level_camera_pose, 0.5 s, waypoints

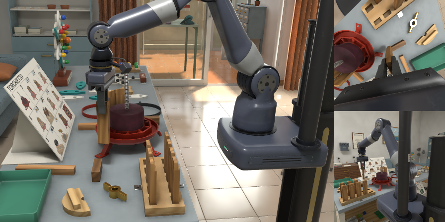R -184 379 1034, 1 100 0, -15 1 -99, 15. Base. Camera 587, 1 35 94, 100 -2 0
R454595508501600500485501401015 B500500500

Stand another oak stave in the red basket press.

R442591522500600501562501422000
